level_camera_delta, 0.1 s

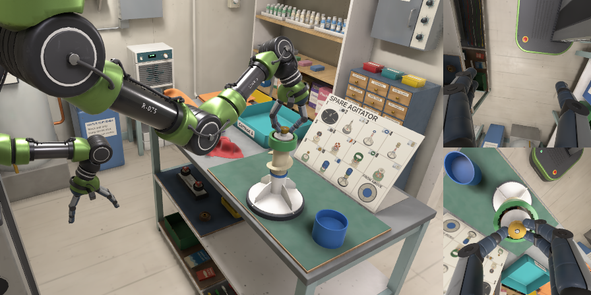R 210 486 972, -8 100 1, -98 -8 16, 21, tips 0 -21 145, 12 17 146, -12 16 146. L -408 802 934, 9 99 5, -86 10 -50, 126, tips 0 75 145, 12 -74 147, -12 -74 147. Base. Camera 1645, 2 50 87, 100 -3 0

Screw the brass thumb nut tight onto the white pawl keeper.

R501499499499574499485t500504499i500498499m500497499 L500500500 B500500500
